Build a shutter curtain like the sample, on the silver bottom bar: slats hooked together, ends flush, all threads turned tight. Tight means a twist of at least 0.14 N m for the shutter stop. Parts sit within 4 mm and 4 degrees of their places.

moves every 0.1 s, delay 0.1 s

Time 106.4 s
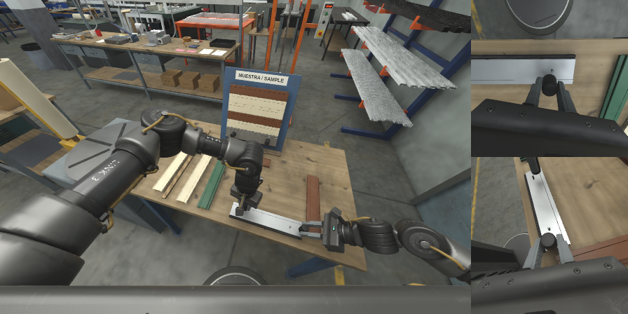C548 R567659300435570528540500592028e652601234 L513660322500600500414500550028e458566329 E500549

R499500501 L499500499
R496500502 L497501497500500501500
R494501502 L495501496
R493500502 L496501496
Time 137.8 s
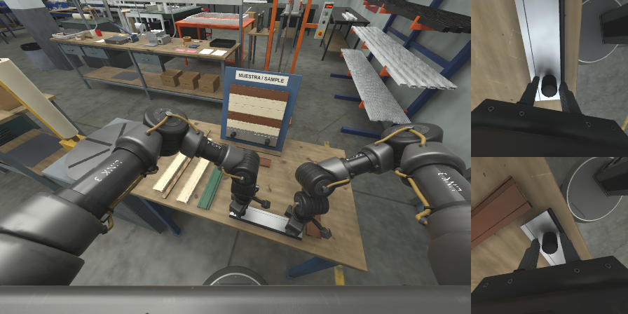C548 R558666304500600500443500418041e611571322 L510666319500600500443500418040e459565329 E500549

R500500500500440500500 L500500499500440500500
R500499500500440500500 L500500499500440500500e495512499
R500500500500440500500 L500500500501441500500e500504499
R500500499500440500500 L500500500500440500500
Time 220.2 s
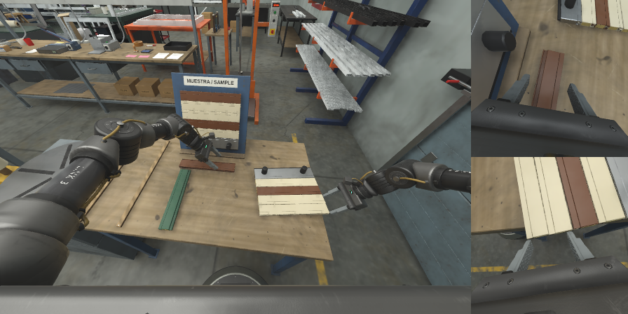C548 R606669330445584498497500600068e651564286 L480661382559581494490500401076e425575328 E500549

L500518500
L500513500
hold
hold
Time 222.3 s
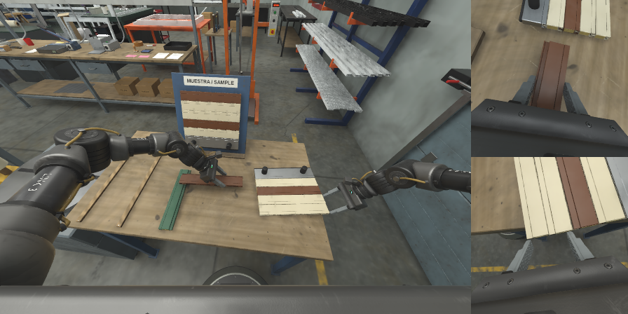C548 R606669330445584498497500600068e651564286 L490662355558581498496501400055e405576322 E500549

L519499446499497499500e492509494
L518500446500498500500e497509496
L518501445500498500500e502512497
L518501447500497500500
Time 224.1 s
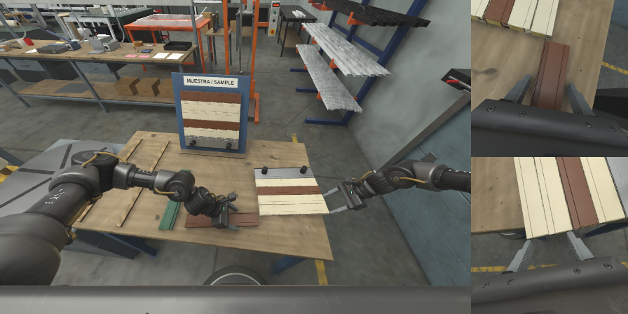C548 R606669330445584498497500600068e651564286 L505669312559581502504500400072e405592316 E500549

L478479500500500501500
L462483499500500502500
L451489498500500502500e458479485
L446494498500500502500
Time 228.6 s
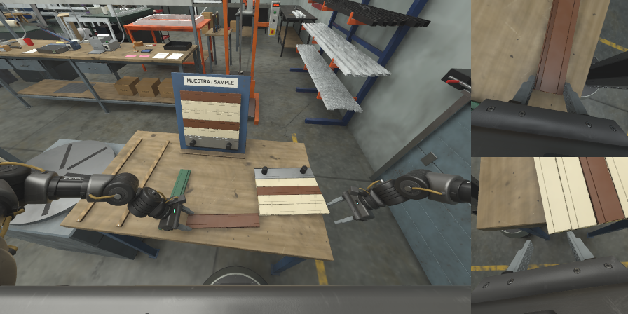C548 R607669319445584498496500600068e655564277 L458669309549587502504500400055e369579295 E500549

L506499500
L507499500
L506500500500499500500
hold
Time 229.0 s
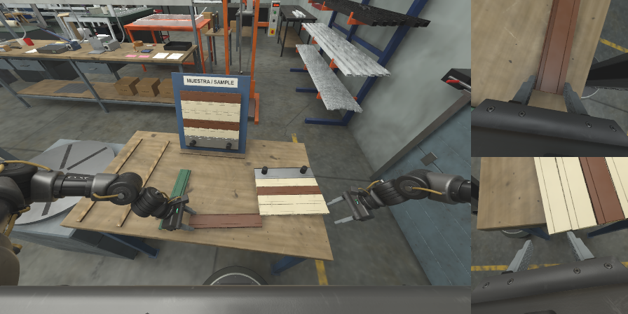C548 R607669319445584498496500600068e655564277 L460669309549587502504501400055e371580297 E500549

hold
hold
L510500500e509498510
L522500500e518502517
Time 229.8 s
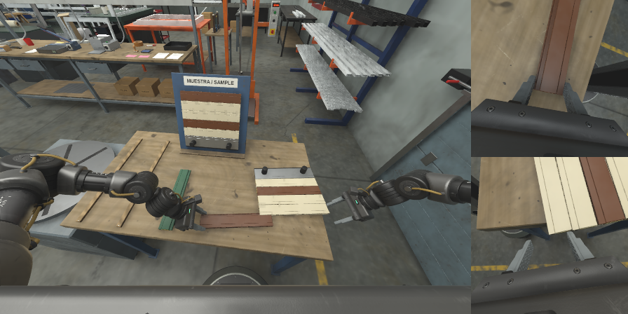C548 R607669319446584498496500600068e655564277 L471669309549587503505500400055e382583306 E500549

L546499501
L546499501
L547500502
L546500501e546505516
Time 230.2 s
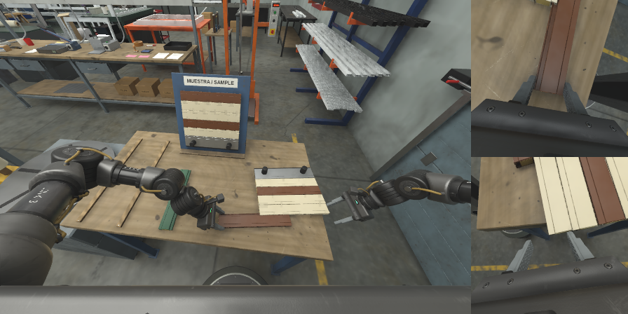C548 R607669319446584498496500600068e655564277 L492669310549587502504500400055e400587316 E500549

L546500501e547503514
L545500501
L541500501
L535500501
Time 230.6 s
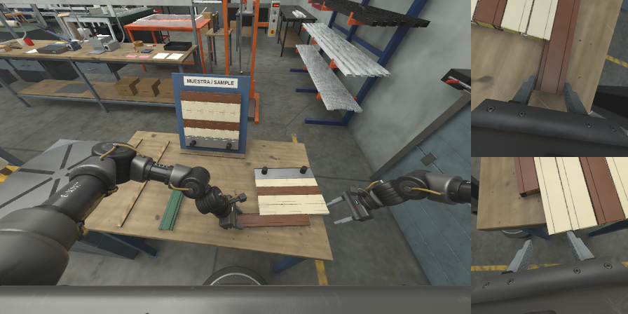C548 R607670319446584498496500600068e655565277 L509670311549587502504500400055e419589322 E500549

L529500501
L523500501500500499513
L513500500
hold
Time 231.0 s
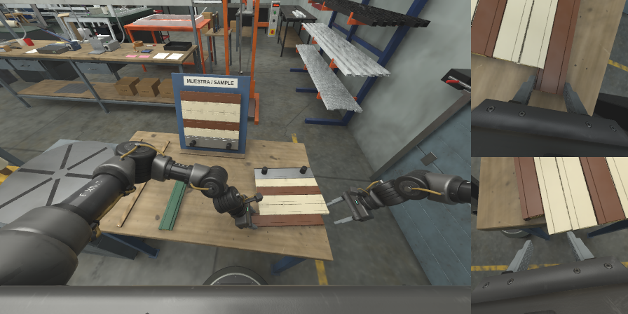C548 R606670319445584498496500600068e655565277 L524670312549587502504500400055e432590324 E500549

hold
L498500500
L492499500
L485499500501500498500
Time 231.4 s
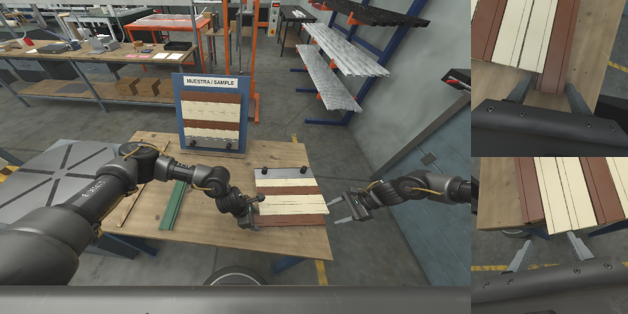C548 R607670319445584498496500600068e655565277 L525670312549587502504500400068e433590324 E500549

L482499500501500497500
L481500499
L485500497
L490500494500500499500
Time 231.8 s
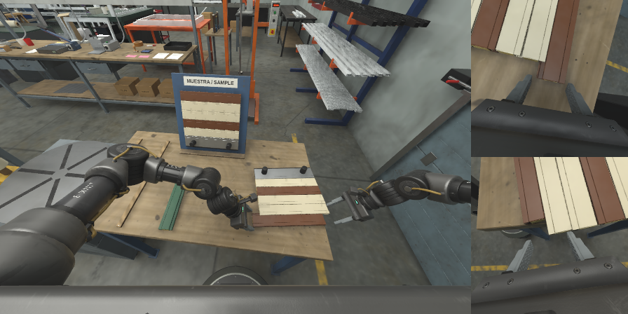C548 R607670319445584498496500600068e655565277 L520670312551586503504500400068e424591322 E500549

L496500485
L501500477
L507500481
L513500492
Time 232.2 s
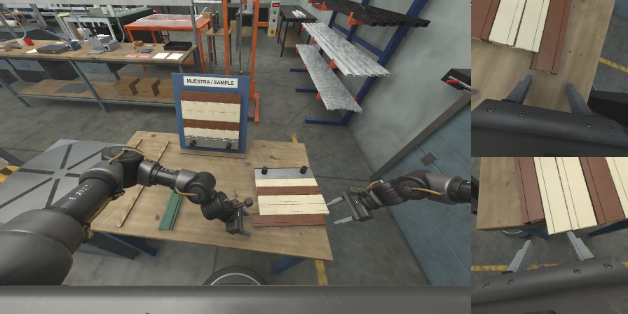C548 R607670319445584498496500600068e655565277 L516670306552585503504500400068e421593321 E500549

L518500500
L521500502
L520500501
L515499500
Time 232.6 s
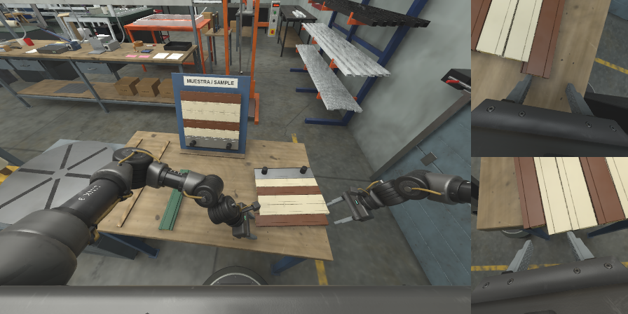C548 R607670319446584498496500600068e655565277 L522670304552585502504500400068e429594322 E500549

L508499500
hold
L500500500
hold
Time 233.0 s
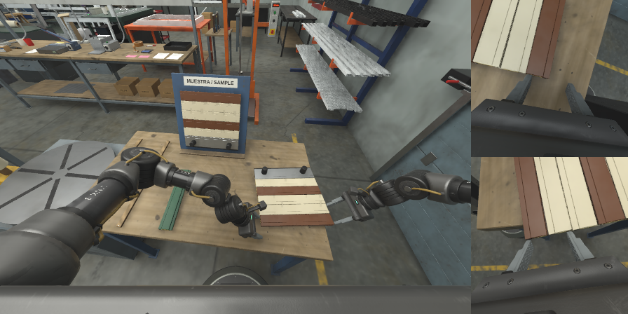C548 R606670319445584498496500600068e655565277 L527670305552585503504500400068e433594322 E500549

R501499500 L499498499
R504492500 L496490499e498489505
R508484500 L492479500
R506471500 L490464500
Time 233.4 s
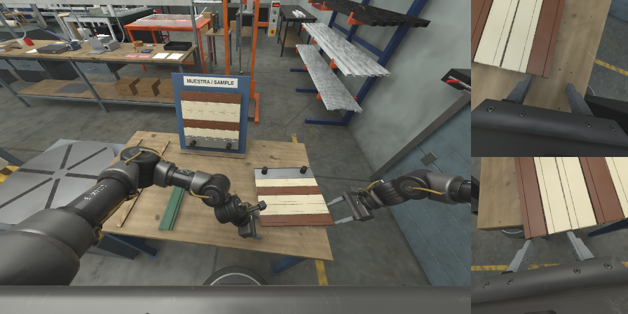C548 R607668319445584498496500600068e655564277 L527668304552585502504500400068e432593323 E500549

R505460500 L488453500
R513456500 L474456500
R524460499 L458467500
R534469500 L447477500
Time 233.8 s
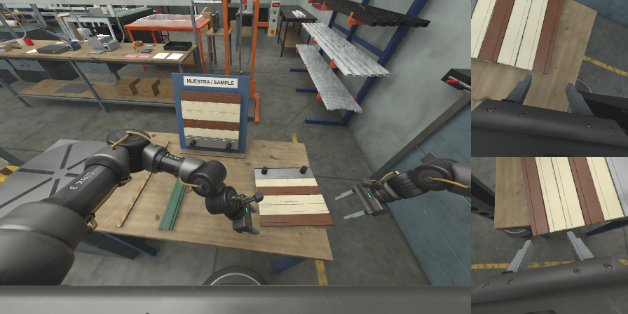C548 R611654319446584498496499600068e659558270 L520652304552585503504501400068e428580327 E500549

R538478500 L445483500
R533486500 L454489500
R525491500 L467492500
R514496501 L483496500e481492494
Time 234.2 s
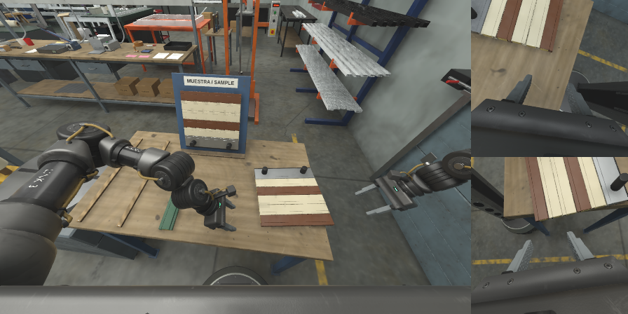C548 R626644319445584498496500600068e661555265 L500644304552585503505501400068e406573323 E500549

R505499500 L495499500
hold
hold
hold
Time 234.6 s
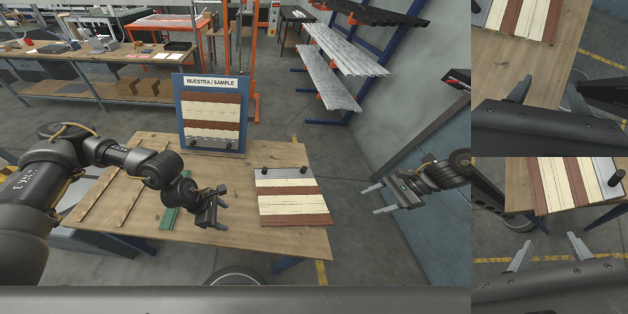C548 R629643320445584498496500600068e660555265 L495643304552585503504500400068e401571322 E500549

hold
R500500500
hold
hold
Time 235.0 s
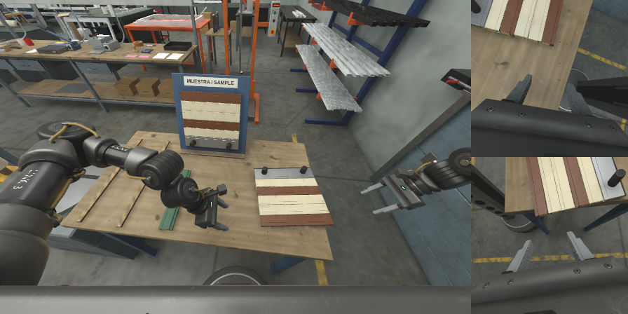C548 R629643320445584498496500600068e661554265 L495643304552585503504500400068e401571322 E500549

hold
hold
hold
hold
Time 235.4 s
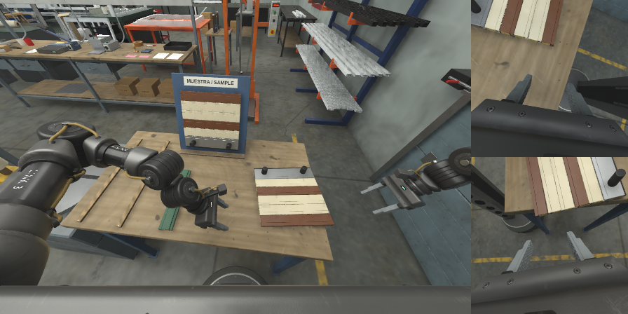C548 R629643320445584498496500600068e660555265 L495643304552585503504500400068e401571322 E500549

hold
hold
hold
hold
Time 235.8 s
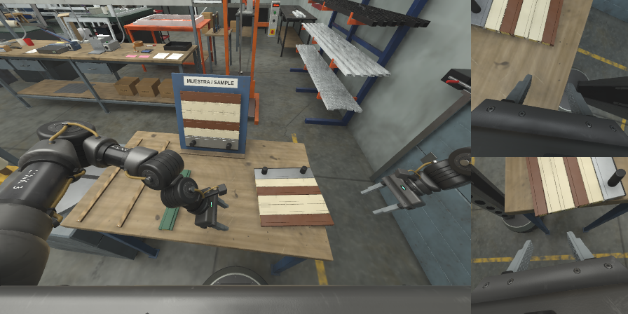C548 R629643320445584498496500600068e660555265 L495643304552585503504500400068e401571322 E500549

done
